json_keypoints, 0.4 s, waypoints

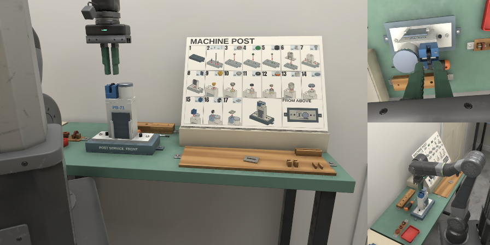R 287 -215 234, 0 0 -100, 53 85 0, 13. Camera -490 -96 303, 88 -39 -28, -40 -91 -1
{"arm": {"points": [286.5, -215.1, 353.6, 278.0, -229.4, 233.6, 295.5, -201.6, 233.6]}}

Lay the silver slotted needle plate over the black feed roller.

{"arm": {"points": [247.0, -260.2, 370.3, 228.3, -288.5, 250.3, 266.7, -232.6, 250.3]}}
